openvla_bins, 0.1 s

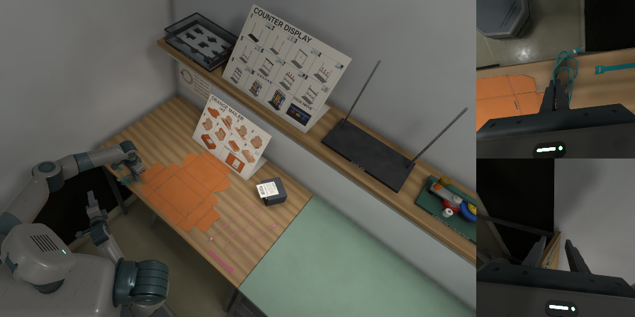R -699 190 1512, -46 -53 71, -6 -78 -62, 50. L -533 105 1657, -11 56 82, -76 -58 29, 3. Base. Camera 2308, 11 -56 -82

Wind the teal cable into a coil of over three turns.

128 128 128 128 128 128 101 128 128 128 124 132 126 0 128 128 128
